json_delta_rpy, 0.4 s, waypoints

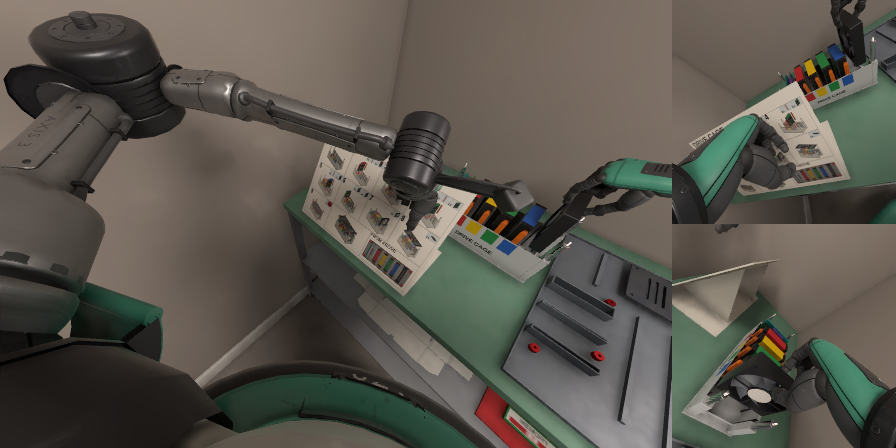R 550 -371 227, 25 7 -96, 49 85 19, 11, tips 15 29 124, 16 64 125, 6 45 63, -10 43 56, -22 41 51. L 400 -40 240, 0 -1 -100, -97 26 0, 9, tips 15 -30 124, 15 -63 125, 7 -44 75, -10 -41 66, -22 -39 59. Base. Head 17 49. Camera 87 22 567, 61 19 -77, 28 -96 -1

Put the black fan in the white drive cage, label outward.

{"right": {"position": {"x": -3.8, "y": -3.6, "z": -4.7}, "rotation": {"roll": 1.0, "pitch": -0.5, "yaw": 0.0}, "grip": 0.00, "thumb": {"thumb_x": 1.1, "thumb_y": 14.8, "thumb_z": -4.1}, "index": {"index_x": 1.8, "index_y": -13.6, "index_z": -4.0}, "middle": {"middle_x": 0.0, "middle_y": 0.0, "middle_z": -0.1}, "ring": {"ring_x": -0.1, "ring_y": 0.3, "ring_z": -0.3}, "little": {"little_x": 0.5, "little_y": -0.5, "little_z": 0.2}}, "left": {"position": {"x": -0.5, "y": -0.2, "z": 0.1}, "rotation": {"roll": 0.1, "pitch": 0.0, "yaw": 0.3}, "thumb": {"thumb_x": -0.5, "thumb_y": -0.4, "thumb_z": 0.6}, "index": {"index_x": -0.2, "index_y": 0.1, "index_z": 0.5}, "middle": {"middle_x": 0.0, "middle_y": 0.1, "middle_z": 0.0}, "ring": {"ring_x": 0.0, "ring_y": -0.1, "ring_z": -0.5}, "little": {"little_x": 0.4, "little_y": 0.0, "little_z": -0.7}}, "base": {"forward": 0.0, "left": 0.4, "turn_left": 0.0}, "head": {"pan": 0.0, "tilt": -0.1}}
